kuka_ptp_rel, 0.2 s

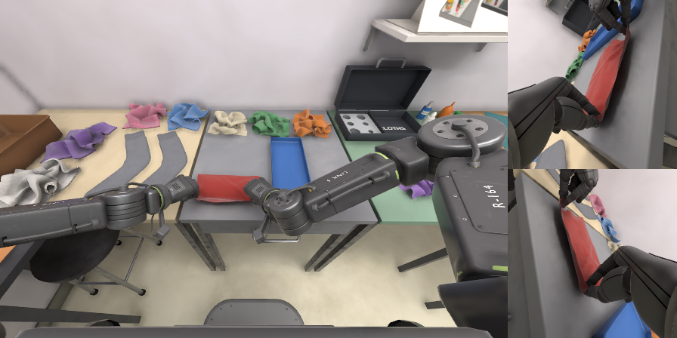R joints 93 29 -119 134 14 -68 85, 420 0 804, 34 -1 -94, 71 66 25, 0, tips 7 37 104, 15 41 105, 5 37 56, -8 35 50, -18 34 45. L joints 87 75 -114 138 17 -37 51, 429 181 803, 34 -1 -94, -69 68 -26, 0, tips 8 -37 105, 15 -43 106, 5 -38 55, -8 -35 50, -18 -34 45. Torso joints 602. Base. Head 0 49. Camera 131 1 1270, 66 0 -75, 0 -100 0

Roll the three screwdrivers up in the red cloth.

R: PTP_REL {A1 -0.17, A2 0.02, A3 -0.07, A4 -0.05, A5 -0.22, A6 0.00, A7 0.02}
R: SET_thumb({thumb_x 0.7, thumb_y -5.0, thumb_z 1.4})
R: SET_index({index_x -0.6, index_y 4.7, index_z 1.3})
R: SET_middle({middle_x 0.0, middle_y 0.6, middle_z 3.0})
R: SET_little({little_x 0.1, little_y -0.3, little_z 2.2})
L: PTP_REL {A1 -0.26, A2 0.03, A3 0.00, A4 -0.05, A5 -0.37, A6 0.08, A7 0.16}
L: SET_thumb({thumb_x 0.0, thumb_y 4.9, thumb_z 0.0})
L: SET_index({index_x -1.4, index_y -4.0, index_z 0.2})
L: SET_middle({middle_x 0.0, middle_y 0.8, middle_z 2.2})
L: SET_little({little_x 0.0, little_y 0.4, little_z 2.1})
